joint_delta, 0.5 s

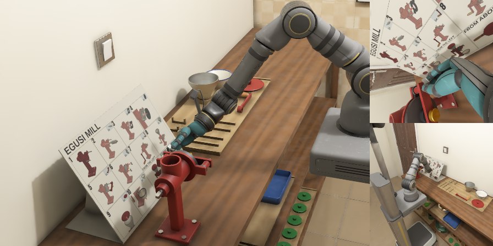R joints -19 41 2 104 117 41 -10, 523 333 179, 5 100 5, 63 0 -78, 6, tips 13 30 104, 17 47 105, 3 50 105. Torso joints 583. Base. Camera -59 1409 909, 39 -79 -47, -91 -41 -8

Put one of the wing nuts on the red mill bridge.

R498503501495502497500494t500508497i500496498m501496498 B500500500
